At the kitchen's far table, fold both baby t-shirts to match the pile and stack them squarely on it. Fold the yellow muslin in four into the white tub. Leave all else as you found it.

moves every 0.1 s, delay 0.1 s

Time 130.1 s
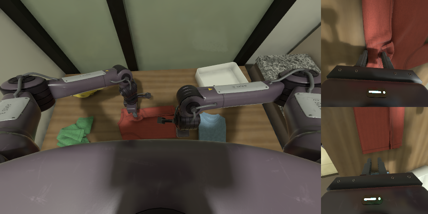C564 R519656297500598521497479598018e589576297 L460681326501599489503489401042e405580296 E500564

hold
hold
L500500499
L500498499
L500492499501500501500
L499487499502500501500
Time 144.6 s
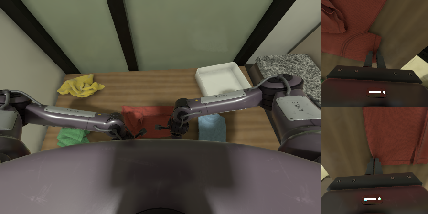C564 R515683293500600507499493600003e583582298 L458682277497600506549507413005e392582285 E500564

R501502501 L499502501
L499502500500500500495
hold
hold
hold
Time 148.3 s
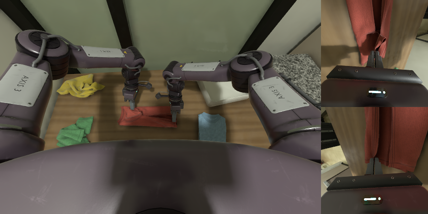C564 R516676310501584446499554584002e559572308 L458667326490590457489456411002e426560310 E500564

hold
L500500499
L499500499499500500500
hold
L500499498
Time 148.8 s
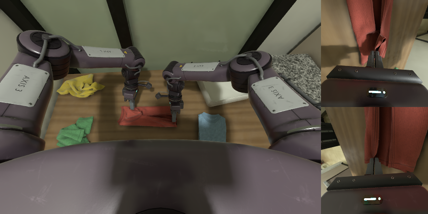C564 R516676311501584446499554584002e559572308 L457667326490589456489455411002e427560310 E500564

hold
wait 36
L500495494502498499500
L500490489504497498500
L499487486506497498500
L499486484506496498500
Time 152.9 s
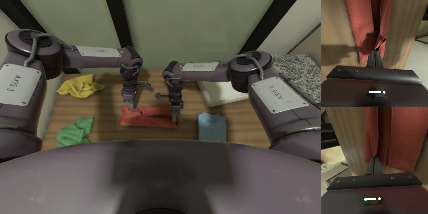C564 R516676310501584446499554584002e559572307 L457665323493591460491460409002e417557307 E500564

L501487482506495497500
L501490481507495497500
L501492480508495499500
L501493478508495500500
L501495477508495500500
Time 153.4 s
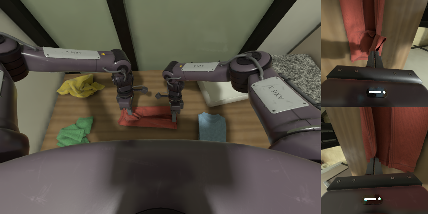C564 R516676311501584446499554584002e559572308 L457659313499596473499473404002e402554301 E500564

L500496478507494500500
L500497481507495500500
L501499485506496500500e491497494
L501505489502497500500
L501509493498499500500
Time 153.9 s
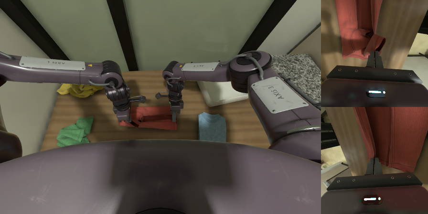C564 R516676311501584446499554584002e559572308 L458658304501599485508485401002e395553296 E500564

L500507496
L500502498
hold
hold
hold
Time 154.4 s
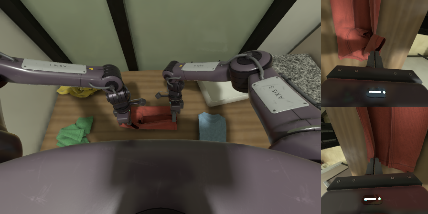C564 R516676311501584446499554584002e559572308 L457660302502599483508483402002e395554296 E500564

L501500499500499500500
L502499499
hold
L501499499
hold
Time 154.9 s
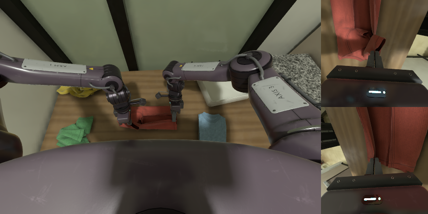C564 R516676311501584446499554584002e559572308 L458660302502599483509483402002e395555297 E500564

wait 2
R501499499499500500500 L501500505498502500500
Re491498501 L501500510495505500500
R500500499498500500500 L501501513493506500500
R501501500e489498501 L500502515493506500500
R501501500498500501500 L500504515492507500500
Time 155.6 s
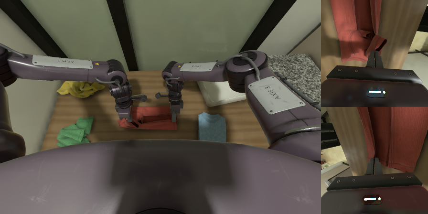C564 R516677311501583444499556583002e556572308 L458662308500596473501473404002e401555300 E500564

R501500500498500501500 L500504516491507501500
R501501499498500500500 L501506516492507501500
R501501499497500500500 L501508517493507501500
R501501500497500500500 L500511516493507501500
R501501500497500499500 L500512515492507501500
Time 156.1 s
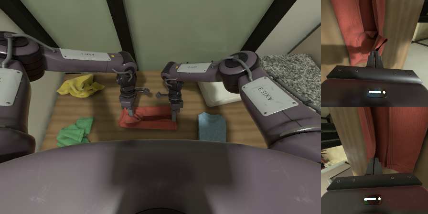C564 R516677312500580440499560580002e552572308 L457665317495592460489460409002e412557306 E500564

R500501499 L501513514493506501500
R500501500498500500500 L501513513495506501500
R502501499498500500500e484502498 L500513510497505501500
R501501499498500500500e485500498 L500512508497505501500
R501501499e486503497 L500511506497504501500
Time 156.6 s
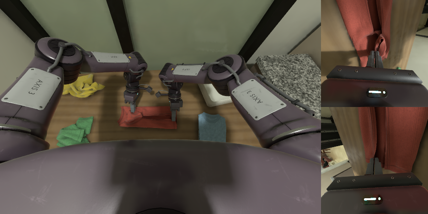C564 R516679312501577436499564577002e544574306 L457674325488586450480449416002e435566310 E500564

R500501499499500500500e487505496 L501509505498503501500
L501504503
L500501500500501500500
hold
L499499497
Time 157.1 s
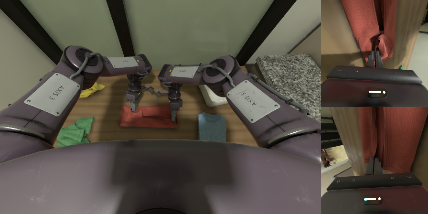C564 R515679313501577436499564577002e541575306 L458676327486585449477447418002e443569309 E500564

hold
hold
hold
R501498497 L499498497
R502498496 L499498496
hold
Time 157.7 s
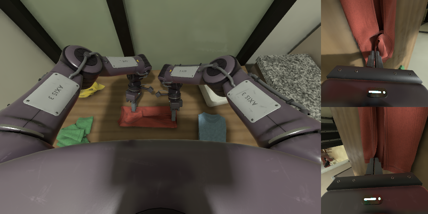C564 R515679313501576436499564576002e542575306 L457676327486585449477447418002e442569309 E500564

hold
hold
L502500499
L504501500501500500500
L504501500502500500500
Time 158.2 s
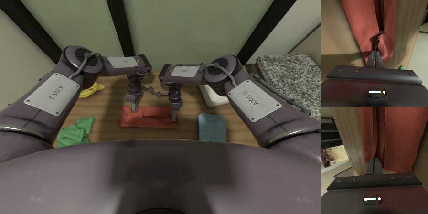C564 R516679312501577436499564577002e543575306 L458677327486585449477447418002e443569309 E500564

L503501499502500499500
L502500499
hold
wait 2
R501499498500500500515 L500499498500500500516
hold
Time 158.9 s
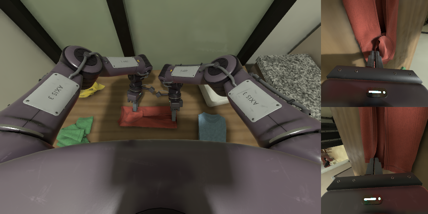C564 R516679312501577436499564576002e542575306 L459677327487586451477449417002e442569309 E500564

hold
hold
hold
hold
hold
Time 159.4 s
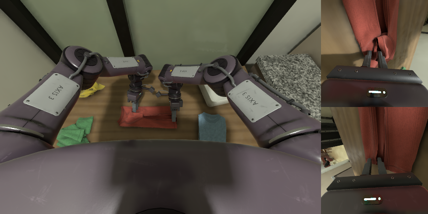C564 R516679313501576436499564576017e542575306 L459677328487586451477449417018e442570309 E500564

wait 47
R500498501501500500500 L500497500502500500500
R500497505502500500500 L500495503503500500500
R500496507503500500500 L500494504503500499500
R500495506503500500500 L500494505503500499500
R501495505503500500500 L501493505504500499500
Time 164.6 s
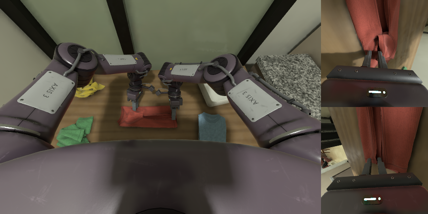C564 R516678316501578438499562578017e542574306 L460676330488588455476453415018e440568309 E500564

R501495504503500500506 L501493504505500499506
R501494502505503500500 L501492503504501498500
R501493500507507500500 L503491503504504497500
R502492500509509500500 L505490502505506497500
R502491499510511500500 L506489501506507496500
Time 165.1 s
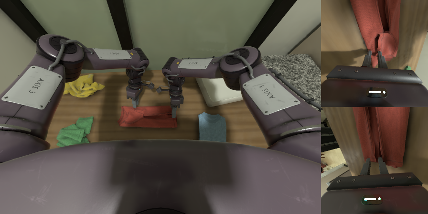C564 R516675318496585448506552585023e557569308 L461671333489593464470462412024e432561310 E500564

R502489499511512500500 L506489502506508495500
R502489498511512500500 L506489502505508495500
R503488497510511499500 L507489502505507496500
R504488496510511499500 L508489501505507496500
R505488495510511500500 L509489501505507496500
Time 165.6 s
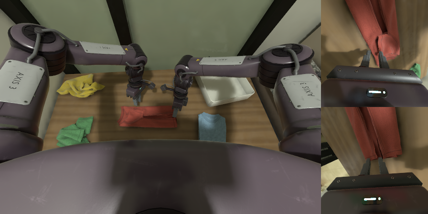C564 R517669318488594468527534590023e579565305 L465665334493596475455474415024e425555310 E500564

R506488493509510500500 L509489501504506496500
R505488492508509500500 L509489501504506496500
R504488492507508500500 L509490500504506496500
R505489491507508500500 L508490500503505497500
R505491491506507500500 L507492500503504497500e500492501
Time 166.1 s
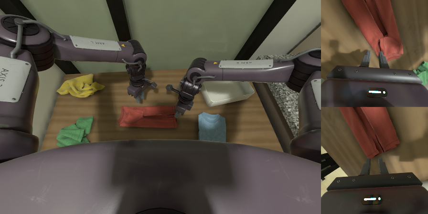C564 R520663314484598486542520588023e593562299 L470660335497598482444484419024e422551309 E500564

R503494494 L504495499e501494499
Le501500500
hold
hold
hold
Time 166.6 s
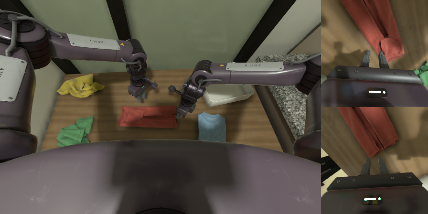C564 R521662313484598489545518587023e595562297 L471659336499599484442486420024e421550309 E500564

hold
R499499499
R499500500 L500499499
R499500500
hold
hold
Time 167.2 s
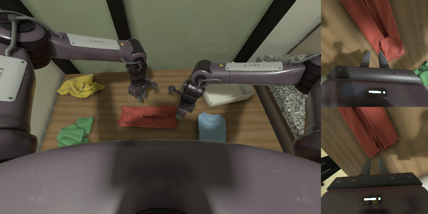C564 R521662313484598488545518588023e594562298 L471659336499599484442486420024e421550309 E500564

R496500502502497499540 L490501494501497500540
R493501504502494498540 L480504488502493501540
R491502505502493497540 L474505486503490501540
R490503505503492497540 L472506485503489500540
R490505506504491497540 L472507485503488500540
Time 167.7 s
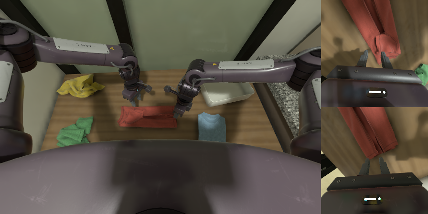C564 R517663316488599491536513592043e589562301 L461661330500599488454489412052e409550305 E500564

R491506506503490497540 L473509485503487501538
R492507506503490497533 L475510486503487501500
R492508506504489497500e479499509 L476511486504486501500e479503487
R493510505504489497500 L479511488504486501500
R495511504504489497500 L483511491504486501500
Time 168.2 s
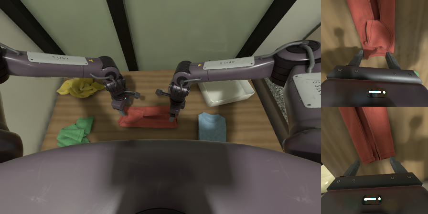C564 R513667320495600496517505598090e578562306 L447667324501600495478495403082e396552297 E500564

R498512502504489497500 L488512493504485501500
R499512502504490497500 L493512496504486501500
R500512501502493498500 L497513498502491501500
R501512499501497499500 L500513499501496500500e502512500
R501513499 L501512500e501513499
